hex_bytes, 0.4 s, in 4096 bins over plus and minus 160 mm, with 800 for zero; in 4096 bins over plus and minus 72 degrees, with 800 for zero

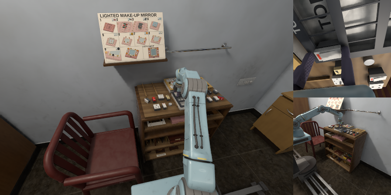R 255 590 741, -1 100 0, 20 0 -98, 53. Base. Head -11 40. Camera 1436, 0 64 77, 100 0 0

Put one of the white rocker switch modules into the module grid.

75080D72781D8417D5446800800800800800
